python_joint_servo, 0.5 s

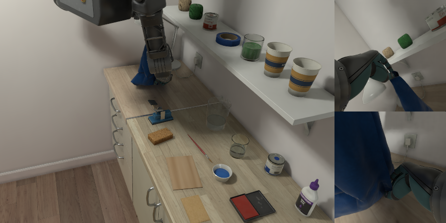R joints 13 2 -50 51 22 -8 42, 442 89 69, -5 61 -79, 100 9 0, 26, tips 15 26 124, 21 67 125, 4 67 125, -12 68 122. L joints 16 49 -64 137 -35 -78 80, 429 135 425, 57 2 -82, -82 -4 -57, 0, tips 17 -47 123, 21 -63 124, 4 -51 125, -13 -53 121. Torso joints 732. Base. Camera -646 -1049 958, 59 57 -57, 72 -69 6
right.servo_j([0.232, 0.035, -0.880, 0.885, 0.382, -0.133, 0.742])
right.gripper.move(0.026)
right.move_thumb(0.015, 0.026, 0.124)
right.move_index(0.021, 0.067, 0.125)
right.move_middle(0.004, 0.067, 0.125)
right.move_ring(-0.012, 0.068, 0.122)
left.servo_j([0.273, 0.860, -1.113, 2.399, -0.616, -1.369, 1.399])
left.gripper.move(0.000)
left.move_thumb(0.017, -0.047, 0.123)
left.move_index(0.021, -0.063, 0.124)
left.move_middle(0.004, -0.051, 0.125)
left.move_ring(-0.013, -0.053, 0.121)
torso.move(0.732)
base.move(0.000, 0.000, 0.000)

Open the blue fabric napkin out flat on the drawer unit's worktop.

right.gripper.move(0.009)
right.move_thumb(0.015, 0.035, 0.124)
right.move_index(0.021, 0.059, 0.125)
right.move_middle(0.004, 0.058, 0.126)
right.move_ring(-0.012, 0.058, 0.122)
left.move_thumb(0.016, -0.049, 0.122)
left.move_index(0.021, -0.062, 0.124)
left.move_middle(0.004, -0.050, 0.124)
